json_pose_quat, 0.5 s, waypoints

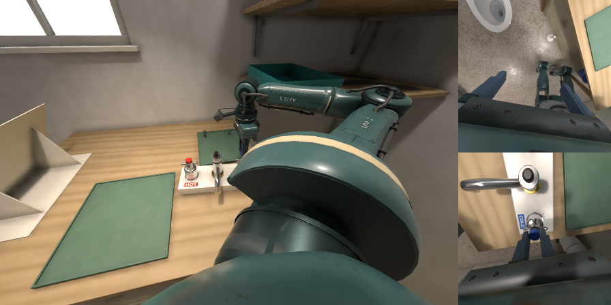R 245 -484 971, 0 0 -100, 67 -74 0, 20. L 307 281 1163, 0 0 -100, 0 -100 0, 110. Base. Head -61 38. Camera 72 -75 1305, 39 -69 -61, -87 -49 0
{"right": {"position": [0.245, -0.484, 0.971], "rotation": [0.001, -0.932, -0.361, -0.003], "gripper": 0.020}, "left": {"position": [0.307, 0.281, 1.163], "rotation": [0.000, 1.000, 0.000, 0.000], "gripper": 0.110}, "base": [0.000, 0.000, 0.000], "head": [-1.056, 0.661]}

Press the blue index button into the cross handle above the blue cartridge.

{"right": {"position": [0.242, -0.488, 0.966], "rotation": [0.000, -0.933, -0.359, -0.002], "gripper": 0.000}}
